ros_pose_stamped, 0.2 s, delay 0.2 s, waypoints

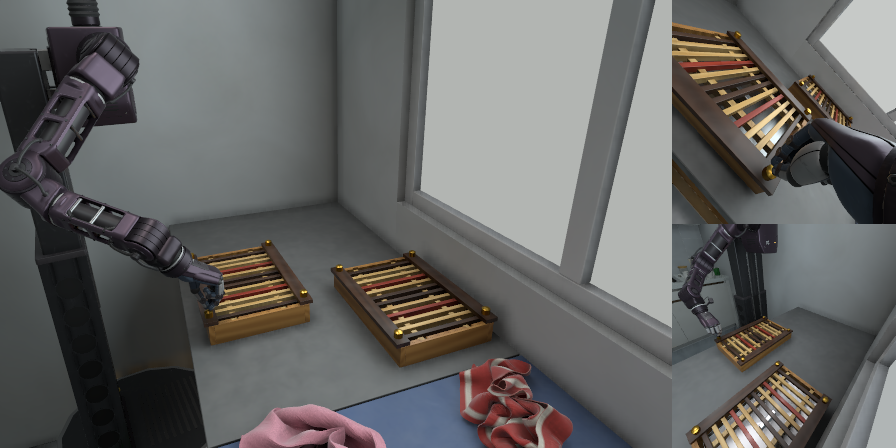R 140 -474 92, 0 0 -100, 100 0 0, 0, tips 13 36 104, 20 43 105, 5 41 105, -8 34 54, -18 33 49. Base. Camera -52 -1330 614, 47 80 -38, 86 -51 -1
pose: {position: {x: 0.1404, y: -0.4737, z: 0.0916}, orientation: {x: -0.706, y: -0.708, z: 0.001, w: 0.000}}
gripper: {position: 0.0000}
thumb: {thumb_x: 0.0129, thumb_y: 0.0361, thumb_z: 0.1040}
index: {index_x: 0.0198, index_y: 0.0427, index_z: 0.1047}
middle: {middle_x: 0.0052, middle_y: 0.0415, middle_z: 0.1051}
ring: {ring_x: -0.0080, ring_y: 0.0340, ring_z: 0.0543}
little: {little_x: -0.0181, little_y: 0.0328, little_z: 0.0493}
base: {forward: 0.0000, left: 0.0000, turn_left: 0.000}

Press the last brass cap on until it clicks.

pose: {position: {x: 0.1404, y: -0.4737, z: 0.0836}, orientation: {x: -0.706, y: -0.708, z: 0.001, w: 0.000}}
thumb: {thumb_x: 0.0129, thumb_y: 0.0401, thumb_z: 0.1030}
index: {index_x: 0.0198, index_y: 0.0407, index_z: 0.1047}
middle: {middle_x: 0.0052, middle_y: 0.0395, middle_z: 0.1041}
ring: {ring_x: -0.0080, ring_y: 0.0340, ring_z: 0.0511}
little: {little_x: -0.0170, little_y: 0.0328, little_z: 0.0465}
